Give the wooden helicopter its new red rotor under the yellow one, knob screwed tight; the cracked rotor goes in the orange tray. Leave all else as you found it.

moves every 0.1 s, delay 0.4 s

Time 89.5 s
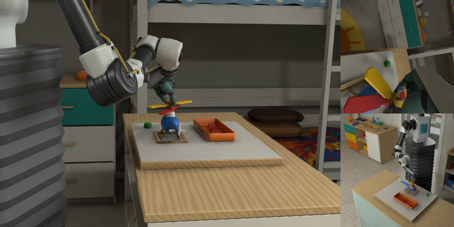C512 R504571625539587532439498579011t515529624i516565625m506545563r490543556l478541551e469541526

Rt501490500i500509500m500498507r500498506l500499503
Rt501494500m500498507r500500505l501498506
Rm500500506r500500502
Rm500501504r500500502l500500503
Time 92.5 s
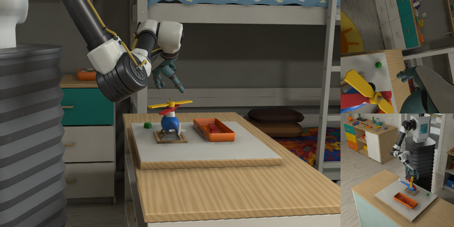C512 R504559625539587532439498579096t515488623i524606624m506606625r490540566l479539559e474538526

R477513554489513517500t500513500i500489500m500488500
R476517554490512517500t500506500i500490500m500488500
R478526549492511516500t500503500i500495500m500495500
R481536543494510514500t500502500i500497500m500495500
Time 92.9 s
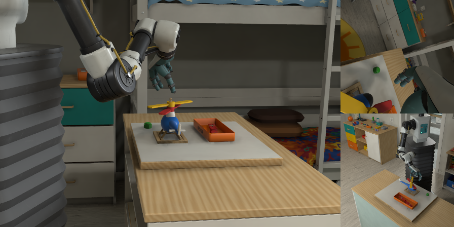C512 R498561636531593522447498585067t515507624i524588626m506591625r490540566l479539559e466542541

R487546532496508511500i500498500m500499500
R492552522498506507500i500499500m500497500
R497547512t500504500i500497500
R500535506t500501500i500500499
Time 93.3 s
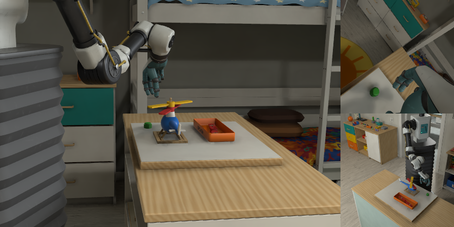C512 R487570657509600504462500592046t515516624i524577626m506579625r490540566l479539559e455538569

R501520503i500501500
R501509502500500500500
Rt500499500
R501502503
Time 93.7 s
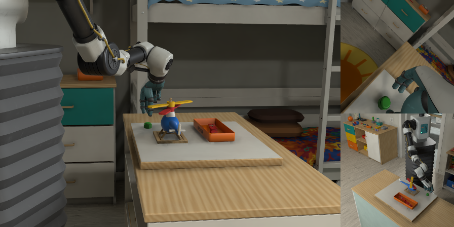C512 R483588664500600500468500595040t515520624i524574626m506576625r490540566l479539559e453533578

R500503503
R500509503500499500500
R501517503500498500500
R502520503500498500500
R501518503
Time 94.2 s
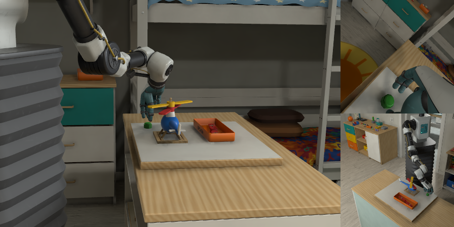C512 R484591664500600500468500595042t515519624i524576626m506575625r490540566l479539559e453532579

R501513503
hold
hold
hold
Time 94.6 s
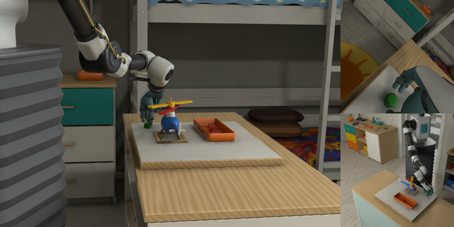C512 R484596664500600500466500594042t515519624i524576626m506575625r490540566l479539559e454531580

Rt500510500i500489500m500490500
Rt500510499i499495499m500495499
Rt500502500i500497500m500497500
Rt500503500i500496500m500496500
Ri500496500
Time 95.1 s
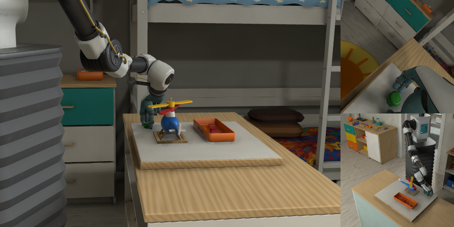C512 R484598664500600500466500594042t515519624i524576626m506575625r490540566l479539559e454530581

Ri500496500
Rt501514496i499493498m500494497r500500499l500500499
Rt503528490i498486496m500488495r500500497l500500497
R500498503t503529489i498486495m500487494l501500497
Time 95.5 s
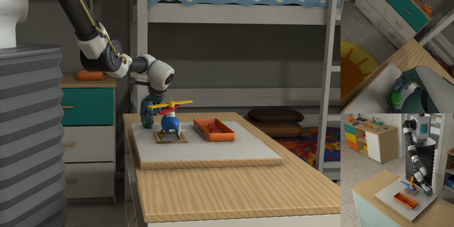C512 R484598664500600500466500594029t515525624i524569626m506569625r490540566l479539559e454530581

R500487503t502525491m500488495r500500497
R503475497500496500500t502521493i498487496m500489496r500500497l501501498
R510466484500488500500t502518494i498490497m500491497l500500498
R516462472500480500500t501516496i499491498m500492498r500500497l500500498
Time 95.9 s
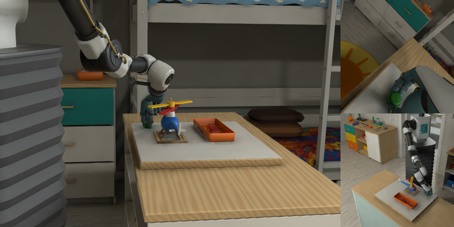C512 R484598664500600500466500594022t515529624i524566625m506565625r490540564l478539558e454530581

R520461465500475500500t501513496i499493498m500494498l500500498
R522462462499472501500t501511497i499494498r500501497l500501498
R523462461499471501500t501509498i499495499m500496498l500501498
R523462461499471501500t501508498l500501498
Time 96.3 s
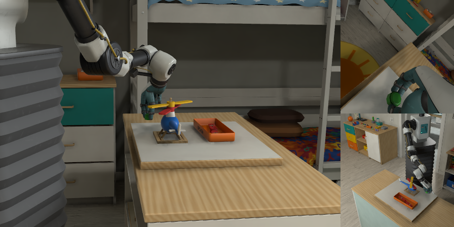C512 R485588660501600500459500591022t515529624i524565625m506565625r490540561l479540555e456533576

R522463461499471501500t501510498r499501499
R521469465499474500500m500495499l500501499
R518484471499478500500r500501499
R512500481499485501500r500502499
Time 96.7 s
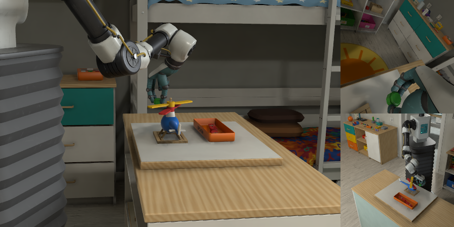C512 R495571644501600501427500569023t515528624i524566625m506565625r490541558l479541552e469531568

R506512493499493501500
R503515501t501508498i499495499m499496499
R501510503t501507498i499496499
Rm500497499
